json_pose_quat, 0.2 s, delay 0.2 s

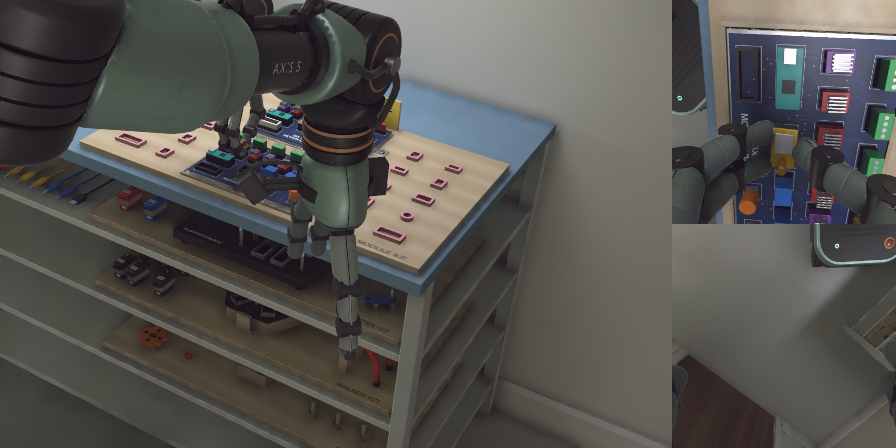R 328 -370 1069, 0 0 -100, 0 100 0, 126, tips 0 -75 146, 12 74 147, -12 74 147. L 374 298 855, -4 -4 -100, 71 70 -6, 10, tips 0 13 145, 12 -13 147, -12 -14 146. Base. Camera 127 -1007 1584, 26 79 -55, 96 -27 6
{"right": {"position": [0.328, -0.370, 1.069], "rotation": [0.001, 0.000, -1.000, -0.001], "gripper": 0.126, "thumb": [0.000, -0.075, 0.146], "index": [0.012, 0.074, 0.147], "middle": [-0.012, 0.074, 0.147]}, "left": {"position": [0.374, 0.298, 0.855], "rotation": [0.012, -0.385, -0.922, 0.027], "gripper": 0.010, "thumb": [0.000, 0.013, 0.145], "index": [0.012, -0.013, 0.147], "middle": [-0.012, -0.014, 0.146]}, "base": [0.000, 0.000, 0.000]}

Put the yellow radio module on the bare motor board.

{"right": {"position": [0.328, -0.369, 1.069]}, "left": {"position": [0.386, 0.287, 0.836], "rotation": [0.012, -0.383, -0.923, 0.027], "gripper": 0.000, "thumb": [0.000, -0.006, 0.136], "index": [0.012, 0.004, 0.139], "middle": [-0.012, 0.001, 0.139]}}
